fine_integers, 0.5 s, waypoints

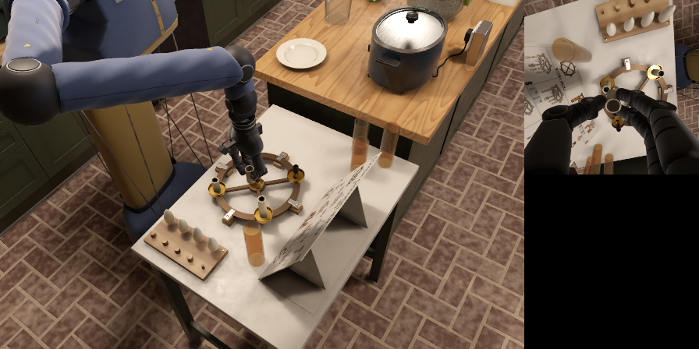R 694 -291 258, -1 0 -100, -90 43 0, 13, tips 0 -19 176, 15 16 178, -15 17 177. Base. Camera 1180 -1000 1255, -34 54 -77, 88 46 -7
69415,-29129,25821,16783,-26467,-8,1304,0,-1915,17571,1517,1604,17788,-1517,1673,17744,0,0,0

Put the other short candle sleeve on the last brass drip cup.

74056,-13358,24244,16903,-26394,-165,0,0,-948,17162,1517,703,17480,-1517,955,17432,6,0,0
